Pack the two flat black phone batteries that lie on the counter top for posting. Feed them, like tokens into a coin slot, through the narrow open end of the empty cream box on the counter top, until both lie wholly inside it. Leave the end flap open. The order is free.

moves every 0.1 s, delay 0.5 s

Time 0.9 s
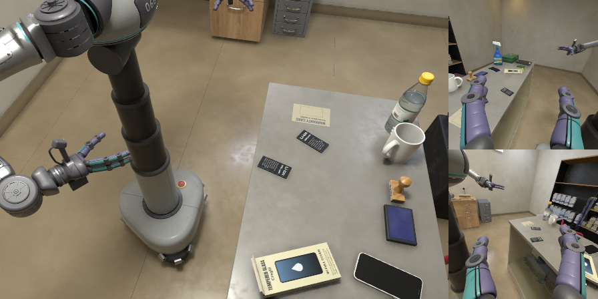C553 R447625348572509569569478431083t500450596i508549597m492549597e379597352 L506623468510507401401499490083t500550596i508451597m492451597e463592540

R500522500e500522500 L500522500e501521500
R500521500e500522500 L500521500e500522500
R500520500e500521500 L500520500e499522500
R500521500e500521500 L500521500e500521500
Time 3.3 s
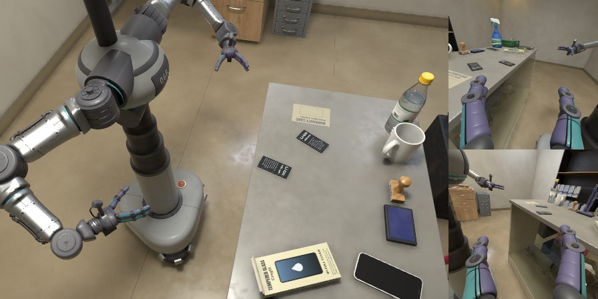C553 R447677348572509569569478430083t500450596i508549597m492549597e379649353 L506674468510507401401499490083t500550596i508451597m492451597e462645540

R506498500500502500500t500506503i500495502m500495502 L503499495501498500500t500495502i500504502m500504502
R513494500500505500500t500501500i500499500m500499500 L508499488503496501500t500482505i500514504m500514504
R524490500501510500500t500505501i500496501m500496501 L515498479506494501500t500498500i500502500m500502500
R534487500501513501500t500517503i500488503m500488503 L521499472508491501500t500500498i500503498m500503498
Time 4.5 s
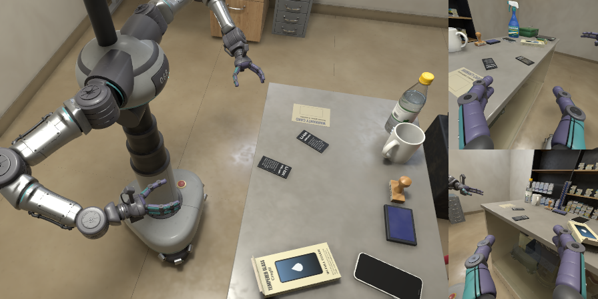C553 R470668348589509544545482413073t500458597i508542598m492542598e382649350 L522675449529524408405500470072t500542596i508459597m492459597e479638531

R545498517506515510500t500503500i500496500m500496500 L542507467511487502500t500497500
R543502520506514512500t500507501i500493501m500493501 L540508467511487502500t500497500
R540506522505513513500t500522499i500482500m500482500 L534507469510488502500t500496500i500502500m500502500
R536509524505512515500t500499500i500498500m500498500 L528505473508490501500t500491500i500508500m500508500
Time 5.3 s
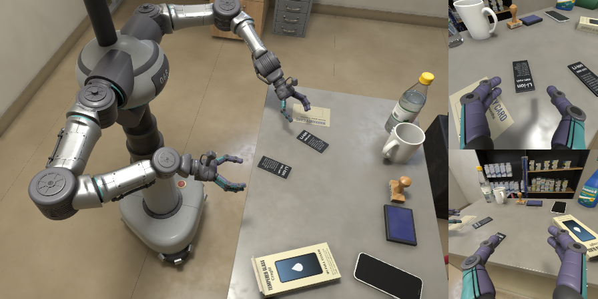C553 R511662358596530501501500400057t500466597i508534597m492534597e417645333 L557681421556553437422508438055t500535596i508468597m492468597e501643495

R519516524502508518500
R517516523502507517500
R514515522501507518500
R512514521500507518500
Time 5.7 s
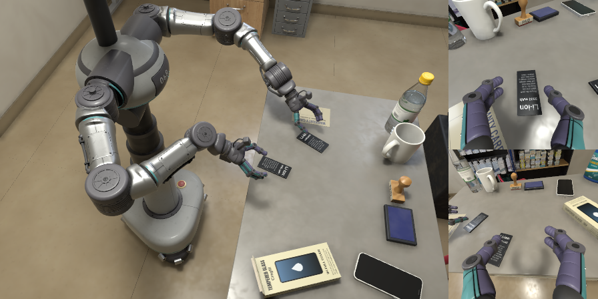C553 R525668369585551490486504401053t500467596i508531597m492531597e443646336 L564682414561559447428512431051t500532596i508470597m492470597e502644477

R510513518499506516500
R507511515500505513500
R505507510500503509500
R503504506500502505500
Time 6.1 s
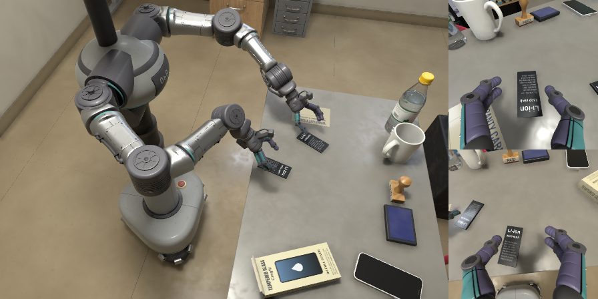C553 R533675379567572483474501404053t500467596i508532597m492532597e461644347 L565682414561559447428512431053t500533596i508468597m492468597e502644477

R501502503500501502500
hold
hold
R500500500500500500500
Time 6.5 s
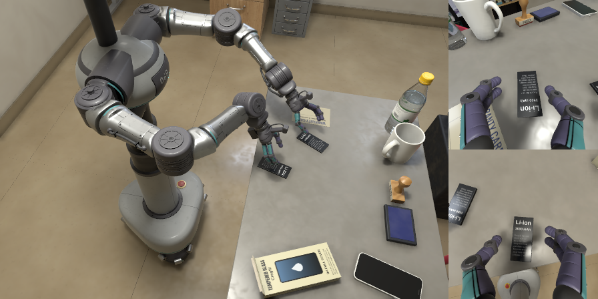C553 R536680386547585478466494406053t500467596i508532597m492532597e473643359 L565682414561559447428512431053t500533596i508468597m492468597e502644477

R500503499 L500503499
R500508498 L500507497
R500514497 L500513495
R501519496 L501517495
R501520496 L501518495
R501518497 L501517496
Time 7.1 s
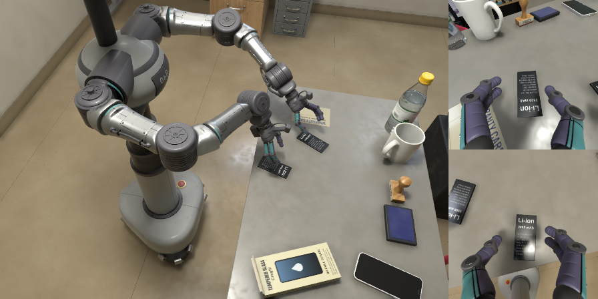C553 R537681387544587477465493407053t500467596i508532597m492532597e475643362 L565682414561559447428512431053t500533596i508468597m492468597e502644477

R500515498 L500514497
R500511499 L500510499
R500507500 L500506499
R500503501e500506501 L500503500
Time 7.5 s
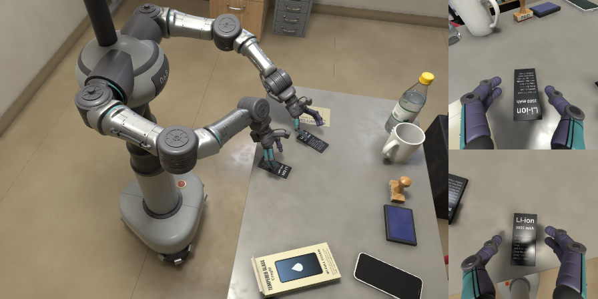C553 R537687386544587477465493407053t500467596i508532597m492532597e474646362 L565688412561559447428512431053t500533596i508468597m492468597e501648473

R499501500 L500501500
L500501500501499501500
hold
Rt500503500i500498500m500498500 Lt500498500i500502500m500502500
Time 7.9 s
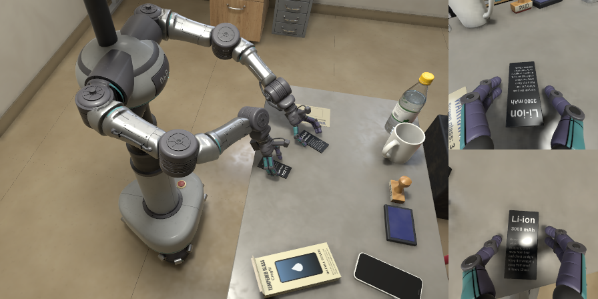C553 R537694385544587477465493407053t500467596i508532597m492532597e474649362 L565694411561559447428512431053t500533596i508468597m492468597e500652470

Rt500506500i500495500m500495500 Lt500495500i500505500m500505500
Ri500495500m500495500 Li500505500m500505500
Ri500495500m500495500 Li500505500m500505500
Ri500496500m500496500 Lt500496500i500504500m500504500
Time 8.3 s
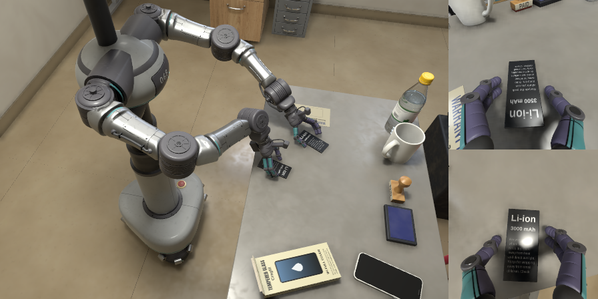C553 R537695385544587477465493407053t500467596i508532597m492532597e474650362 L565694411561559447429512431053t500533596i508468597m492468597e500653469

Rt500503500
Rt500501500i500499500m500499500 Lt500496500
Rt500506500i500496500m500495500 Lt500495500
Rt500506500i500495500 Lt500498500
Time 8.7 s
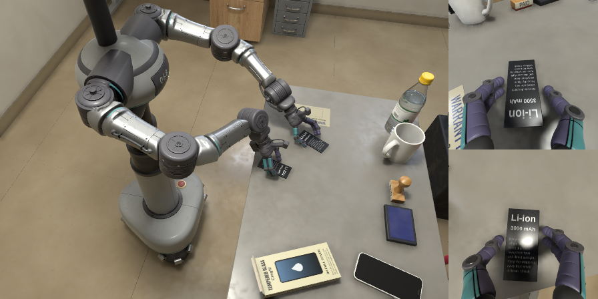C553 R537695385544587477465493406046t500471596i508527597m492527597e474650362 L565695411561559447429512431047t500531596i508472597m492472597e500653469

Rt500506500m500495500 Lt500495500i500504500m500504500
Rt500502500i500498500m500496500 Lt500494499i500505499m500505499
R499501497499499500500 L497500500501499500500
R497501493500498500500 L494500498501498501500t500494499i500505499m500506499
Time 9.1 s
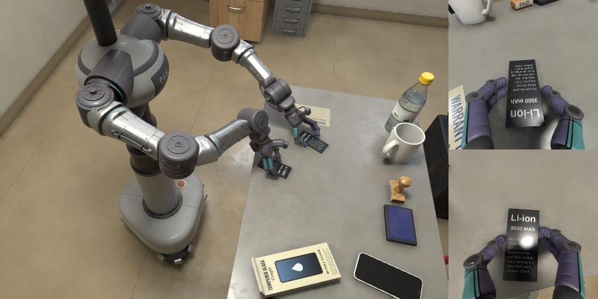C553 R537695385544587477465493407042t500472596i508525597m492526597e474650362 L565695411561559447429512431043t500529596i508475597m492475597e500653469

R493501485500496500500i500501500m500497500 L489500496502495503500t500497500i500503500m500505500
R490501479500494500500t500502500m500499500 L483500494503492504500t500498500i500501501
R488501473500493501500 L479500493503490505500t500499500i500499501m500505500
R487501469500493501500 L477500492503488505500
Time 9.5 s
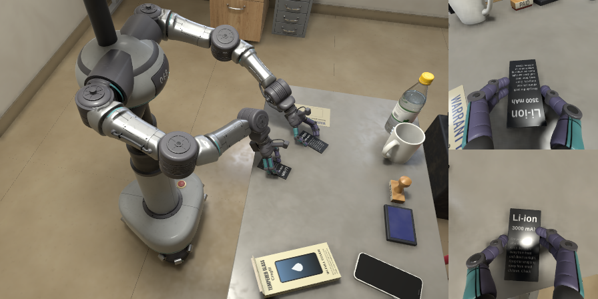C553 R537695385544587477465493406036t500475596i508520597m492525597e474650362 L565695411561559448429512431037t500526596i508479596m492477596e500653469

R486501468500492500500 L476500492504488506500t500500501i500499500m500504499
R486501468500492500500 L476500492504488506500i500499500
R486500468499492500500 L476500492503488506500m500504500
R486500468500492500500 L476500491503488507500t500501500i500499500
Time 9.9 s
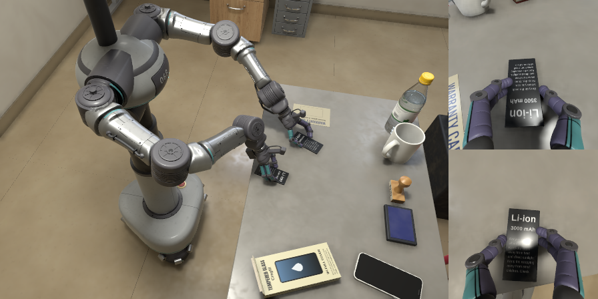C553 R534695378546587480472493404037t500474596i508521597m492523597e470650356 L560695409563564455435511425035t500525596i508482596m492476597e500649470

R486500468500491500500 L475500491503488507500
R485500468500491500500 L475500492502488507500
R486500468500492500500 L476500492502488507500
R486500468500492500500 L477500492502488507500
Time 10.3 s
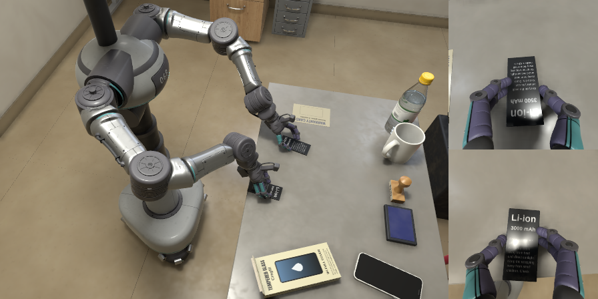C553 R528695365548587485483493402037t500474596i508521597m492523597e461649347 L550695406564571470448511415035t500525596i508480597m492476597e500645467

R486500469500492500500 L477500492501488507500
R486500470499492500500 L477500492501488507500
R488500473499493500500 L479500493501490506500
R490500476500494500500 L482501494501491505500
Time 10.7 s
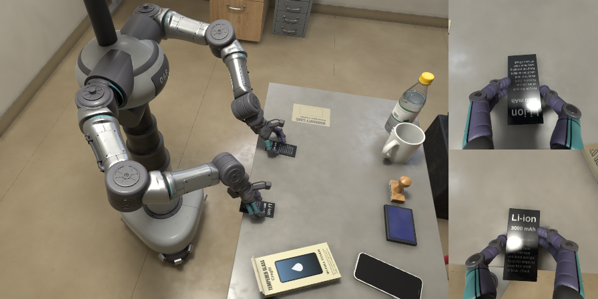C553 R522695352549587492496493400037t500474596i508521597m492524597e450648340 L539694403561578484463509407037t500526596i508480597m492476597e498643461

R493500483500496500500 L487501496500493504500
R495500490500497500500t500501500 L492501497500496503500m500502500
R498500495m500499500 Lm500501500
Rt500499500m500501500 L499500500t500501500m500499500
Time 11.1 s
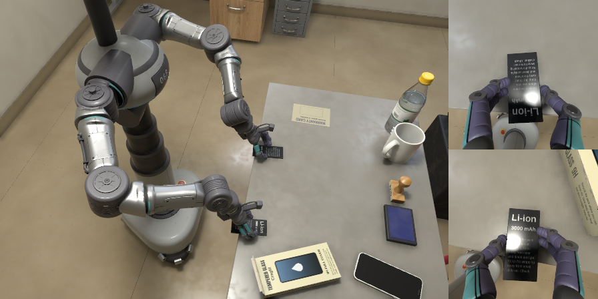C553 R516695338550587497507492401037t500474596i508521597m492524597e441647336 L529694400554584496479508403037t500527596i508480597m492476597e495643454

R500500500i500501500 Li500499500
Rt500499500i500502500m500501500 Lt500502500i500498500m500499500
Rt500498500m500502500 Lt500502500m500499500
Rt500496500i500504500m500504500 Lt500505500i500496500m500496500
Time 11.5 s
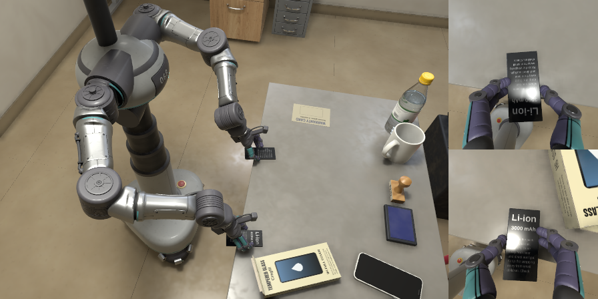C553 R514695332550587500513492401037t500474596i508521597m492524597e438647335 L525694398550587501487508401037t500526596i508480597m492476597e492643451

Rt500491500i500509500m500507500 Lt500509500i500491500m500491500
Rt500491500 Lt500510500i500491500m500493500
Rt500492499 Lt500509499i500493500
Rt500495499
hold
Rt500501500 L500500500t500499500
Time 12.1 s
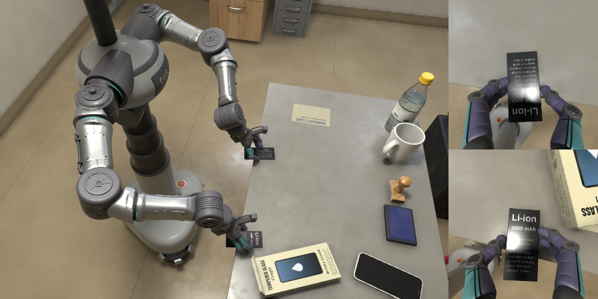C553 R514695332550587500513492401041t500472596i508523597m492526597e438647335 L524694398550587500487508401040t500528596i508478597m492475597e492643451

Rt500503501 Lt500497501
R500499500 L500499500t500496501
R500495500t500503500 L500496500t500496501
R500491500t500504500i500499500m500499500 L500491501t500496500i500499500
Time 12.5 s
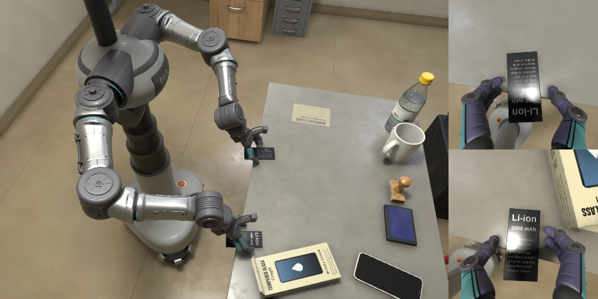C553 R514695332550587500513493401057t500463596i508531597m492532597e438647335 L524695398550587500487508401058t500538596i508469597m492468597e492643451

R499486501501501499500i500497500m500498500 L500485506
R498483500502503498500t500506500i500495500m500496500 L500481512500499500500
R498483500504506496500t500502500i500498500m500498500 L500480523499498500500e512485525
R497485500506508494500t500501500i500498500m500498500 L501481533499498499500t500501500i500499500e515485535
R496489501508510491500t500504500i500496500m500496500 L501483544499498499500
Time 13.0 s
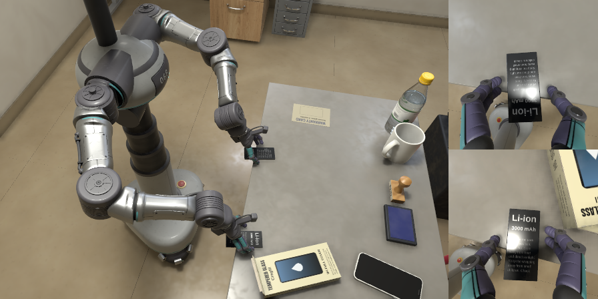C553 R514694332550587500513492401055t500465596i508531597m492532597e438647335 L525694398550587500487508401056t500535596i508469597m492468597e492643451

R495494500509511490500t500501500i500498500m500497500 L501487551499497499500m500499500
R494496500510512490500i500499500m500499500 L501489554500496499500
R494496500511512490500t500504500i500495500m500496500 L501489554500497499500i500499500
R494497500512511490500t500501500i500499500m500499500 L501488555499497499500
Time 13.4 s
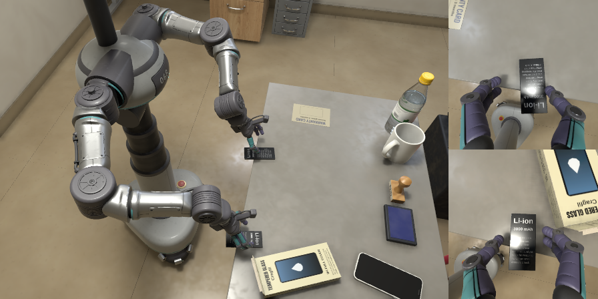C553 R513687332553585501508495400047t500470596i508528597m492529597e435645334 L525687403550587501489507401053t500533596i508468597m492468597e496638457

R494497500512511490500t500504500i500498500m500497500 L501488555499497498500t500501500
R494497501512511490500t500504500i500497500m500497500 L501489554499497498500e488498553
R493498501513510490500t500501500i500499500m500499500 L501489554500497499500i500499500m500499500
R493499501514509490500t500501500 L501489555500496499500
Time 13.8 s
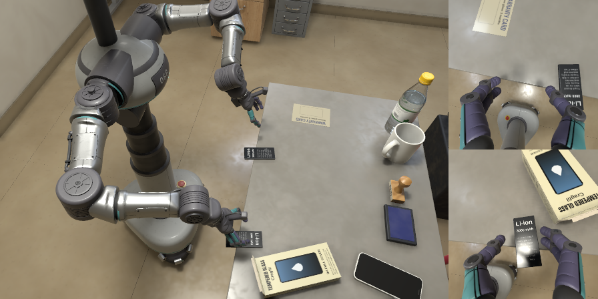C553 R512684332564577502492509401043t500472596i508526597m492527597e429645333 L525681424552586502493506400055t500534596i508467597m492467597e500631477

R493499501514509490500t500505499i500496499m500496499 L501488555499496499500
R493499501514508491500t500501500i500499500m500498500 L502488554499497499500
R492499501514508491500t500504500i500497500m500496500 L502489554499497499500t500501500i500499500m500499500
R492500501514508491500t500504500i500498500 L501489555499496499500
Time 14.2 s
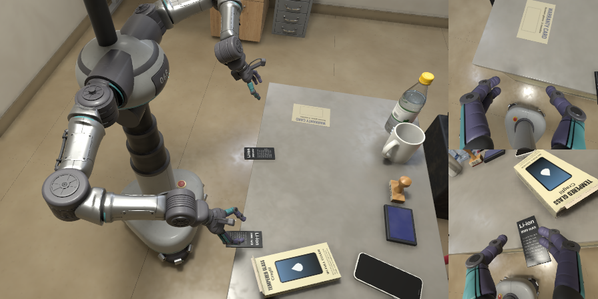C553 R509683332575566503479528406037t500475596i508523597m492524597e422646333 L526676448554584503498505400056t500534596i508467597m492467597e497628501

R492500501515508491500t500501500i500499500m500499500 L501489555500496498500
R492501500515508491500t500501500m500499500 L502489554500497498500
R492501500515507491500t500504499i500497500m500496499 L502489554499497499500t500501500i500499500m500499500
R492501500515506490500t500501500i500499500m500499500 L501488555499497499500
